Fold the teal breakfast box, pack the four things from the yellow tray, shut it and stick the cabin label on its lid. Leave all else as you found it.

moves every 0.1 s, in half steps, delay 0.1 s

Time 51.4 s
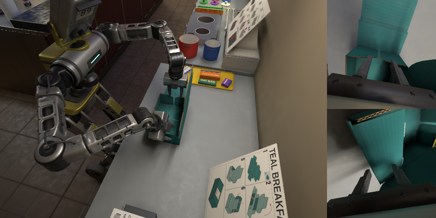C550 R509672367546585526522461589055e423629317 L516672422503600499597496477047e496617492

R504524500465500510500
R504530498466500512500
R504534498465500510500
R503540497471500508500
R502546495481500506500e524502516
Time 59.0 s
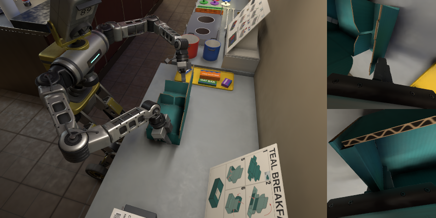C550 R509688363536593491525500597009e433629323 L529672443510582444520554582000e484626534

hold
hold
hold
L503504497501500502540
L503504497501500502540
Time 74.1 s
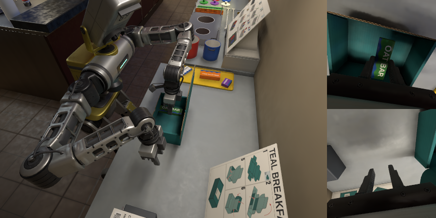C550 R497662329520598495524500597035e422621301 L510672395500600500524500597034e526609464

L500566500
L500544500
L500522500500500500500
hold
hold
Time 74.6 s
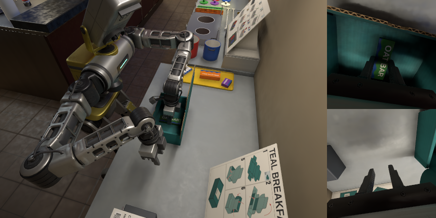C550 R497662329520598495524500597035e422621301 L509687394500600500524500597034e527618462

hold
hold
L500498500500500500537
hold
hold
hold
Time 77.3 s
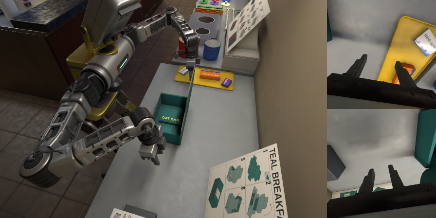C550 R497662329520598495524500597035e422620301 L547671465514599497522500598071e510616533

L585522560500500494500
L585522560500498494500
L585522560500498494500
L579520556498500494500
L549512534
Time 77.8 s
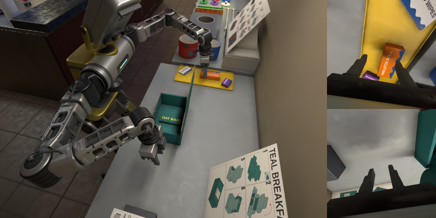C550 R497662329520598495524500597035e422621301 L567677480518598496521500598071e508618535

L517504510
L501498497501500497500
hold
hold
L502518499500500500497
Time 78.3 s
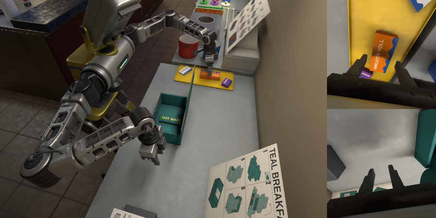C550 R497662329520598495524500597035e422621301 L574678484520598496522500598071e509619535

L504536500500498500496
L504544500500500500497
L502536499500500500500
L500522500500500500497
hold
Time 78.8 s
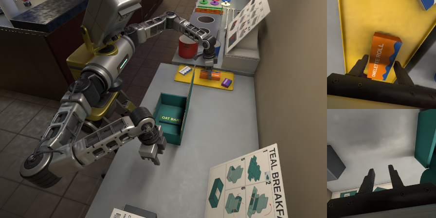C550 R497662329520598495524500597035e422621301 L574687484520598496521500598062e510622534

L500500500500500500497
hold
L500500500500500500497
L500500500
L500500500500500500497
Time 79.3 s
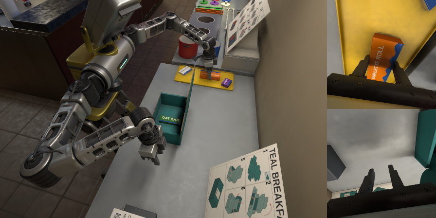C550 R497662329520598495524500597035e422621301 L574687484520598496521500598056e510622534

hold
L500500500500500500497
hold
L500494500
L500470500e498484501
L497444497
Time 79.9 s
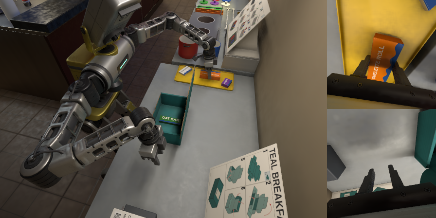C550 R497662329520598495524500597035e422621301 L574685484520598496521500598054e510621534

L478434488
L458442476
L435458462
L418472452
L409480446
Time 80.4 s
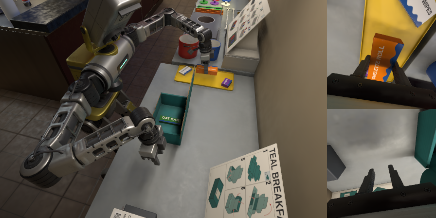C550 R497662329520598495524500597035e422621301 L563672478521598496521500598054e507617536

L408482445
L409482446e504484494
L410480444498502501500e510482487
L411482441e519480477
L414484438
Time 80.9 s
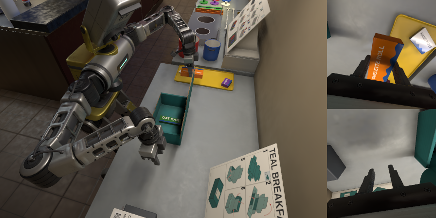C550 R497662329520598495524500597035e422620301 L539667463521598495522500598054e507614536

L423484428
L432488418501502502500
L445492408
L457496401e552470390
L467498399e543476383
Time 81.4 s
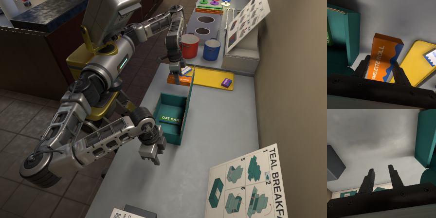C550 R497662329520598495524500597035e422620301 L521664442520598496523500597054e519608519

L473498397e532480383
L475500396
L477500395
L477498395
L475498396
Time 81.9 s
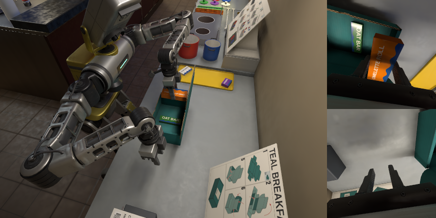C550 R497662329520598495524500597035e422621301 L514664414520598496523499597054e527603487

L475500396497502499500
L477502397e478496399
L479508401500502500500
L481520411
L485544433
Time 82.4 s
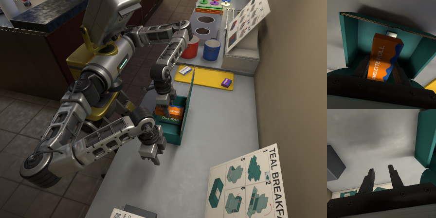C550 R497662329520598495524500597035e422621301 L507665387520598496523499597054e523603458

L492564458
L499578481
L502578495
L500562500
L500540500
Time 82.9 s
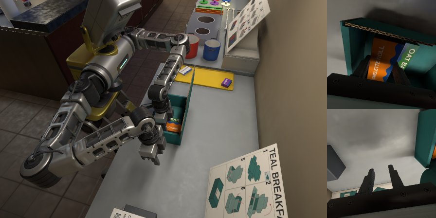C550 R497662329520598495524500597035e422621301 L506683379520598496524499597054e520613447

L501520502e499502498
Le500496500
hold
L500498500
L500498500500500500511
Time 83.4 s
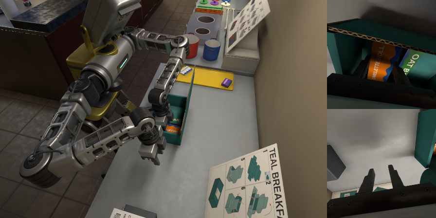C550 R497662329520598495524500597035e422620301 L506687379520598495524500597054e520616446

hold
L500500500
hold
L500494500
L501458502
L502422506
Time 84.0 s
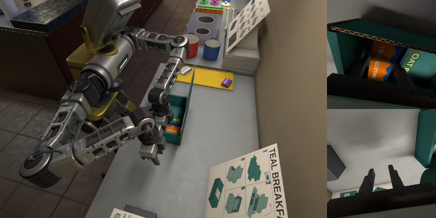C550 R497662329520598495524500597035e422620301 L506684379520598495524500597065e520614447

L505408522500494500500
L508416542500490500500e509448544
L518440570500482500500
L523466592500476500500
L525486604500474500500
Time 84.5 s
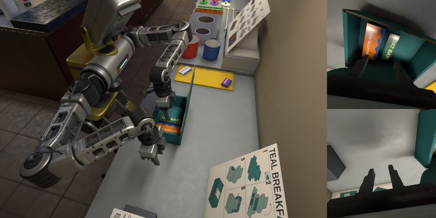C550 R497662329520598495524500597035e422621301 L508666390521598497514500599065e523604456

L525496609500474500500
L525500609500472500500e512494599
L525502609503472501500e505494602
L526504610503472501500e497498605
L528504610502472499500
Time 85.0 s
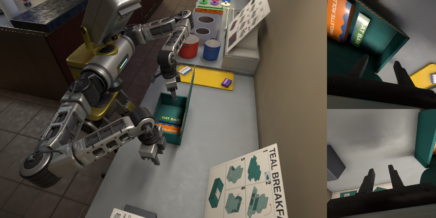C550 R497662329520598495524500597035e422621301 L515665419521598502489500599065e527602483

L527506608500472500500
L527510608501472502500
L529514607501474502500
L530518605502474499500
L528522605502472499500e449524597
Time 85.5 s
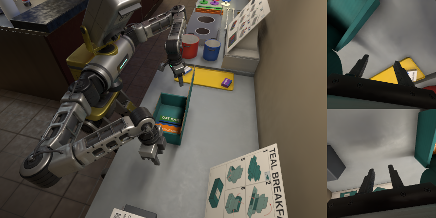C550 R497662329520598495524500597035e422621301 L523668451519598507462500593065e519607519

L530522605502472499500e441524593
L530522605500474500500e433530586
L530524605500472500500
L530526605502472499500
L529524603502472499500
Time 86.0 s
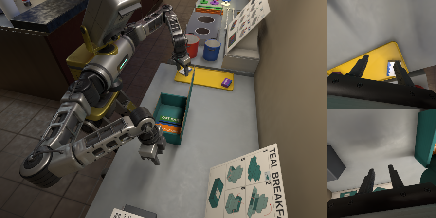C550 R497662329520598495524500597035e422621301 L530673477517598511442501581065e504614538

L529522603500474500500
L529522596500476500500
L519514562502484499500
L506504521
hold
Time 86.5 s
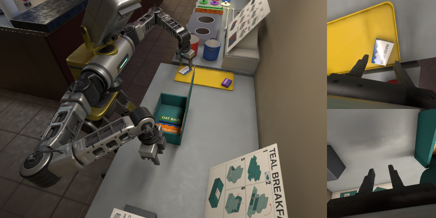C550 R497662329520598495524500597035e422621301 L536678499514598515427500568065e488621550

hold
hold
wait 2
L501500497
hold
hold
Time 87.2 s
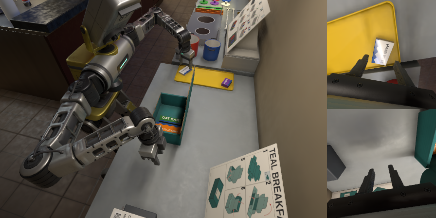C550 R497662329520598495524500597035e422621301 L536678498515598515427500568065e488621549

hold
L501520502500500500497
L502540504500502500496
L502548504
L501542502500500500497
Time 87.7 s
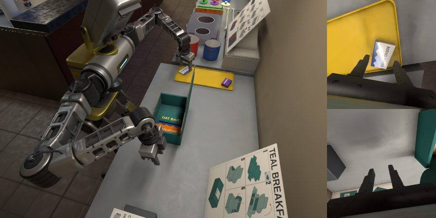C550 R497662329520598495524500597035e422621301 L537685499514598515428500569061e488622549

L500526500
L499510498500500500497
hold
L500498500500500500497
hold
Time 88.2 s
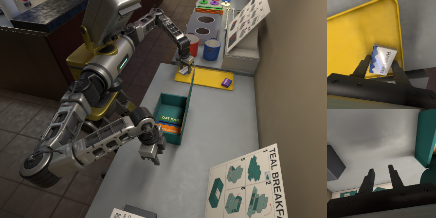C550 R497662329520598495524500597035e422621301 L537689498514598515428500569052e489622549

L500500500500500500497
hold
L500500500500500500497
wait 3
L501500502
hold
hold
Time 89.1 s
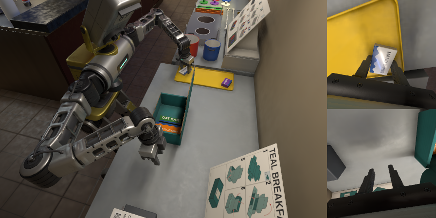C550 R497662329520598495524500597035e422621301 L537688499514598515428500569048e489622549

hold
L500470500
L498440494500502500500
L491434473500510500500
L484444446500518500500e526476485
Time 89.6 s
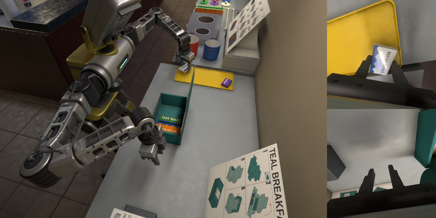C550 R497662329520598495524500597035e422621301 L536680498515598515428500570049e488622549

L477460418500528500500
L473474401500534500500
L469482394501536502500
L469482392501536502500
L469482392498538501500e570464424
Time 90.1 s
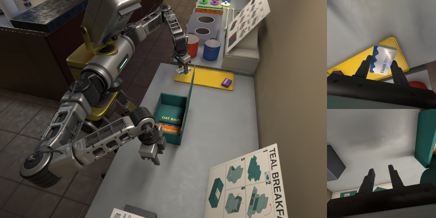C550 R497662329520598495524500597035e422621301 L530671474518598511451499587049e502615540

L469482392498538501500e565464417
L469480394498536501500e559466407
L471482393500536500500e554472400
L472484390500536500500e547476394
L472490388498536501500e539480393
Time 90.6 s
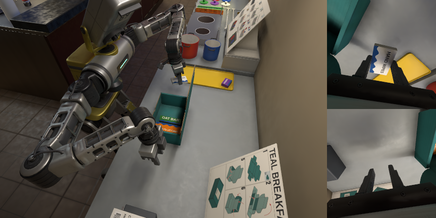C550 R497662329520598495524500597035e422621301 L521666442521598504486499599049e522604510

L472494390498536501500
L475496391498536501500
L477502391498536501500
L478512399499532498500
L485540431499522498500
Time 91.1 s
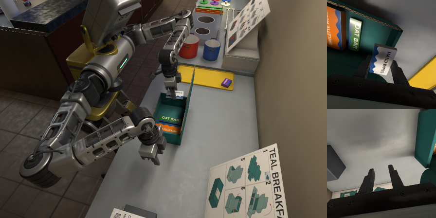C550 R497662329520598495524500597035e422620301 L515666415520598497516500599049e527603487

L492568464498512501500e506532461
L497584488e506540478
L501582497e505542487
L501566502
L501544502
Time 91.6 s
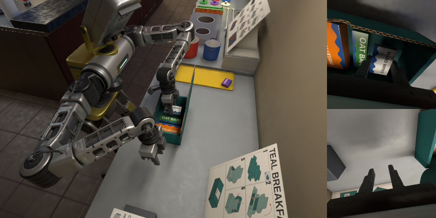C550 R497662329520598495524500597035e422620301 L513684408520598495524500597049e529612475

L500520500
L500506500
hold
hold
L500500500500500500512
hold
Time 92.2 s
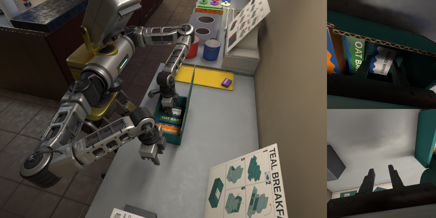C550 R497662329520598495524500597035e422621301 L513688408520598495524500597054e529615475

hold
hold
L500492500
L500458500
L500420500
L502402504
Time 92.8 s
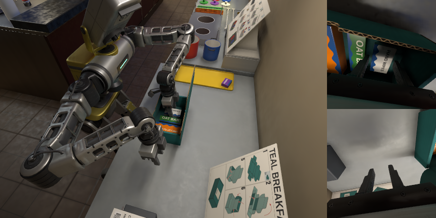C550 R497662329520598495524500597035e422621301 L513685408520598495524500597061e529613475

L503406512500496500500e489446522
L510434546500486500500e491460547
L518464581502476499500e494478580
L525486602500470500500e491494599
L525496609500468500500e484502608
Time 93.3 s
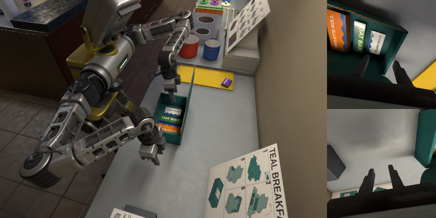C550 R497662329520598495524500597035e422621301 L515665417521598497515500599061e527602487

L528500610500468500500e475510608
L531504606503466501500e470514605
L545506598503464501500e465516594
L562508587502464499500e465520579
L580512569500464500500e472520559
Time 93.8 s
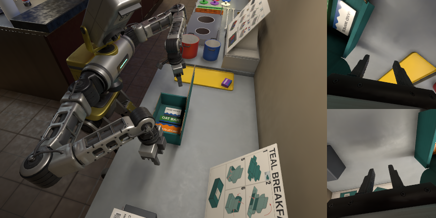C550 R497662329520598495524500597035e422621301 L525665448520598504480500598061e518606520

L594516550500464500500
L602518534502466499500
L605520524502468499500
L606520517500470500500
L607520514499470498500
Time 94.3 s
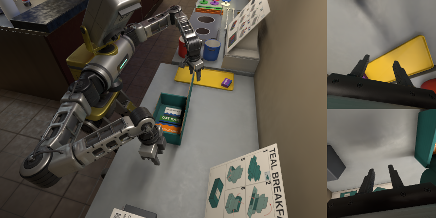C550 R497662329520598495524500597035e422621301 L548669459518598510453500588061e517610522

L607520514501468497500e523506460
L606520515501468497500e527506450
L607520514499470498500e529510443
L607520513499470498500
L600518513499472498500
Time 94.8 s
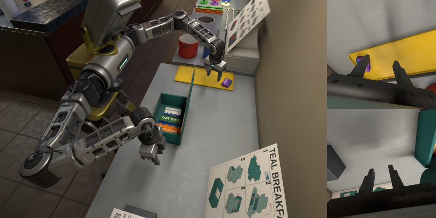C550 R497662329520598495524500597035e422621301 L577675464514598515429500571061e524613511

L593516510499474498500
L565512506499482498500
L530506499
L507500497501498497500
hold
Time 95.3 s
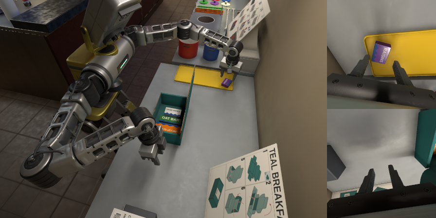C550 R497662329520598495524500597035e422621301 L596678467511598517417500556061e529618496

L500500496500500500497
L501510497500504500496
L503526501500506500497
L503536503500506500500
L503536501500504500497
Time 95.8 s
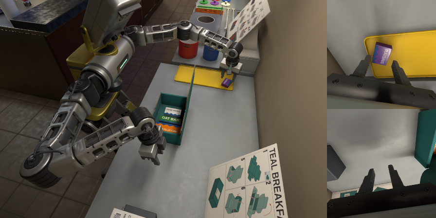C550 R497662329520598495524500597035e422621301 L597681467512598517418500557055e529619495

L502526499
L500510500500500500497
L500502500
L500500500500500500497
hold
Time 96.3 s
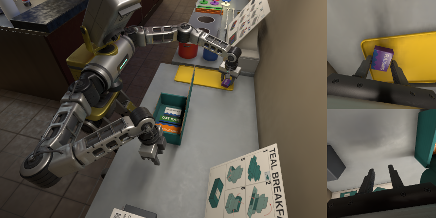C550 R497662329520598495524500597035e422621301 L597686467512598517419500558046e529622495

L500500500500500500497
hold
L500500500500500500497
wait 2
L500470500
L495442498e497464508
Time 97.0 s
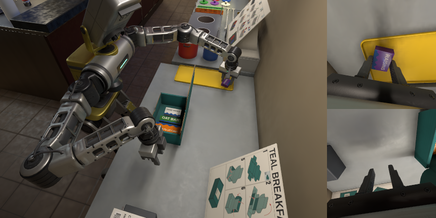C550 R497662329520598495524500597035e422621301 L597686467512598517419500558043e529621495

L475432493500506500500
L452444487500514500500
L426462483500524500500
L406478476500528500500
L398486473500530500500
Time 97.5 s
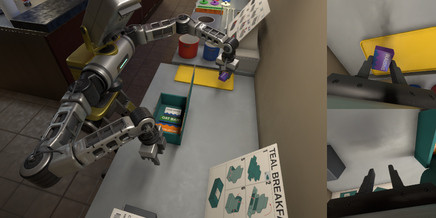C550 R497662329520598495524500597035e422621301 L585672464515598515427500568043e525612508

L398486473499532503500e477484548
L396486473499532503500e479482539
L395486471501530502500
L395486471501530502500
L395486471501532502500
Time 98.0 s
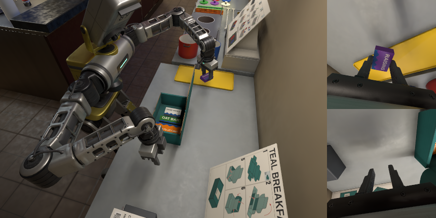C550 R497662329520598495524500597035e422620301 L560668457518598511447500585043e520609517

L397486471498532501500
L398486468499532503500e496484500
L401486458501532502500
L406488445501534502500
L421492429500536500500
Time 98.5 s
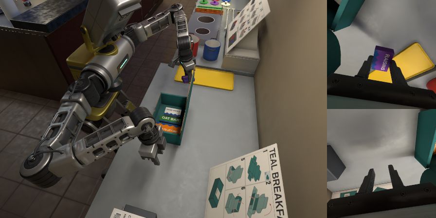C550 R497662329520598495524500597035e422621301 L530664447521598505477500597043e520605515

L437494415501536502500
L454498402501534502500e529484402
L466498395498532501500e521488394
L472500395498530501500e514492397
L476506400498530501500e507500402
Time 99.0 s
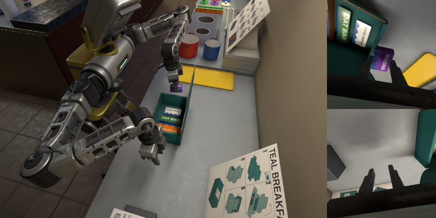C550 R497662329520598495524500597035e422621301 L516663423521598498509500600043e527601489

L483530421500524500500
L489556446500516500500
L496572474
L499576492
L500562500
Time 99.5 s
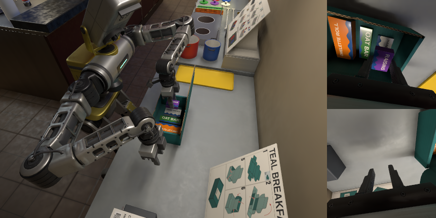C550 R497662329520598495524500597035e422621301 L513675407520598496524499597043e528609475

L501542502
L501520502
hold
hold
hold
